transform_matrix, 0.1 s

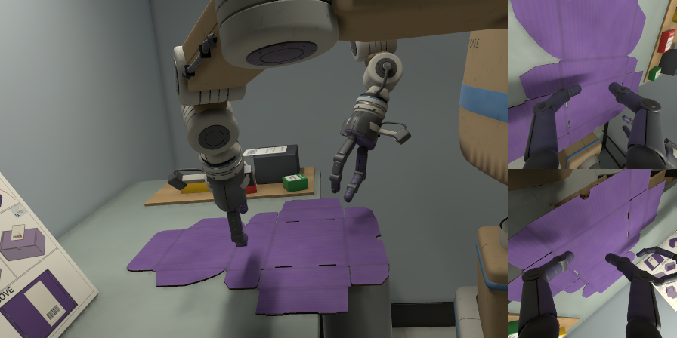R 323 -42 78, 31 46 -83, 18 83 53, 48, tips 0 -37 146, 0 28 146. L 461 123 73, 12 -56 -82, 22 -79 58, 42, tips 0 34 145, 0 -25 145. Base. Camera 175 809 344, 34 -91 -24, -94 -32 -11
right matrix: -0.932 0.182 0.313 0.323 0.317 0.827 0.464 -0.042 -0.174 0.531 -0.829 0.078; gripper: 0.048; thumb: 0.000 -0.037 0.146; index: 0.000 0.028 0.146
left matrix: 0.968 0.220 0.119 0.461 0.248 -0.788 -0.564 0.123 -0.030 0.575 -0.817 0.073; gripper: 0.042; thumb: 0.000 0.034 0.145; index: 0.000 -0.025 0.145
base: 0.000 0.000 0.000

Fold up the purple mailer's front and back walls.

right matrix: -0.923 0.260 0.285 0.290 0.376 0.771 0.513 -0.028 -0.086 0.581 -0.809 0.077; gripper: 0.051; thumb: 0.000 -0.034 0.146; index: 0.000 0.033 0.147
left matrix: 0.968 0.250 0.031 0.468 0.209 -0.728 -0.652 0.113 -0.140 0.638 -0.757 0.073; gripper: 0.021; thumb: 0.000 0.027 0.144; index: 0.000 -0.021 0.143
